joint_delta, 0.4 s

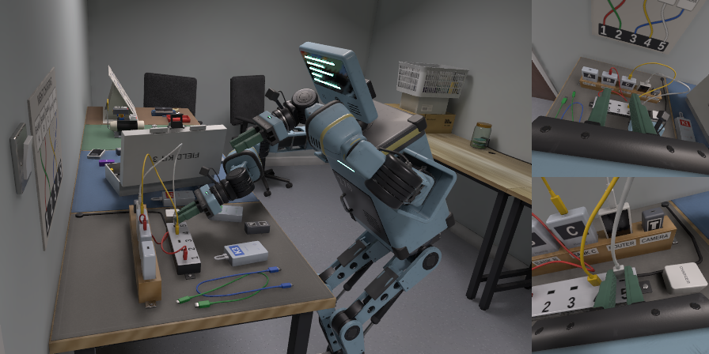R joints 123 -2 -99 67 -148 67 85, 732 58 61, 87 0 -50, 1 -100 1, 15. L joints 144 42 -78 110 -121 86 67, 609 185 320, 87 1 -50, 1 -100 0, 30. Torso joints 320. Base. Camera 917 1169 630, -35 -87 -35, -94 34 9

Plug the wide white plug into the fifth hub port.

R489498495496490495507485 L500500500499500499499500
